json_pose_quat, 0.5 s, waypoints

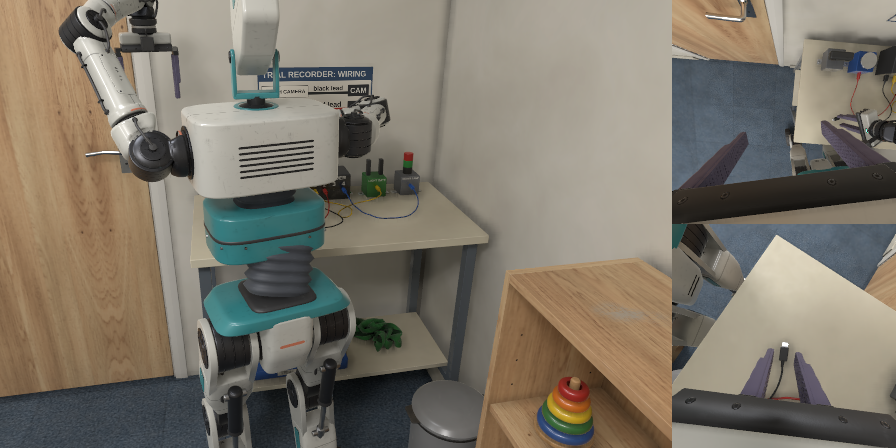R 364 -92 50, -5 26 -97, 98 20 0, 36. L 484 175 421, 0 0 -100, 0 -100 0, 128. Base. Camera -1088 358 701, 82 -40 -41, -43 -90 2
{"right": {"position": [0.364, -0.092, 0.050], "rotation": [0.103, -0.627, -0.768, -0.082], "gripper": 0.036}, "left": {"position": [0.484, 0.175, 0.421], "rotation": [0.000, 1.000, 0.000, 0.001], "gripper": 0.128}, "base": [0.000, 0.000, 0.000]}

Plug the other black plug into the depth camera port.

{"right": {"position": [0.364, -0.093, 0.015], "rotation": [0.102, -0.627, -0.768, -0.083]}}
